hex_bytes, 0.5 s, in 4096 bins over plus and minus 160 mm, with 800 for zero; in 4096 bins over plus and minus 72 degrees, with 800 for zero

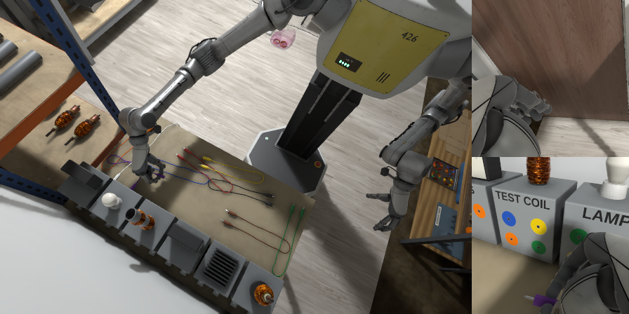R -217 876 288, 49 85 -19, -37 0 -93, 0, tips 18 39 122, 19 62 123, 7 48 68, -11 46 60. L 595 872 166, -21 98 -2, -11 0 99, 104, tips 9 10 133, 25 -112 135, 7 -113 135, -11 -113 131. Base. Camera 1720, 7 92 39, 100 -8 0

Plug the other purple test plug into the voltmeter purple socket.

7E96E9408658805AA1FFF81285C7D38157B47D9800800800800800800800800800800800800000800800800800800800800800800800800800800800800
